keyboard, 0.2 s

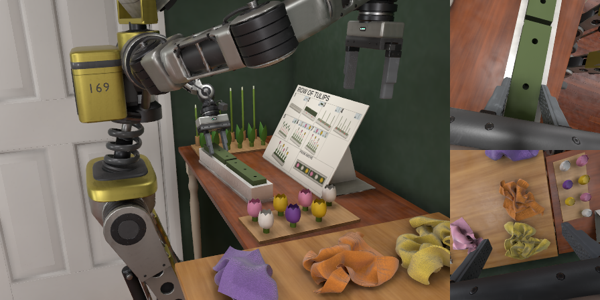R 265 154 837, -8 100 -3, -29 0 96, 110. L -41 473 1477, 18 88 -43, -92 0 -39, 44. Base. Camera 546, -1 31 95, 100 4 0

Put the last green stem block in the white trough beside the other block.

L> f3 w1 x10
